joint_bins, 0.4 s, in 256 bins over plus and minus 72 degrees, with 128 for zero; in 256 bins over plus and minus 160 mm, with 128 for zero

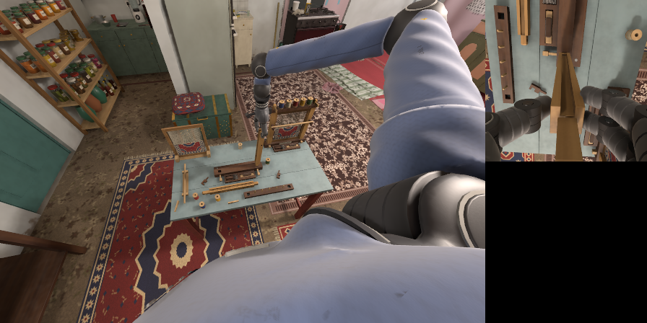R joints 103 52 -119 107 -74 -1 154, 709 -404 352, -1 -8 -100, 98 -20 0, 27, tips 0 -25 176, 15 24 178, -15 24 177. Torso joints 912. Base. Head -23 53. Camera 125 -38 999, 54 -23 -81, -40 -92 0

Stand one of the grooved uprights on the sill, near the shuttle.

127 127 128 128 128 126 129 21 128 128 128 128 128 128 128 128 128 128 128 128 128 128 128
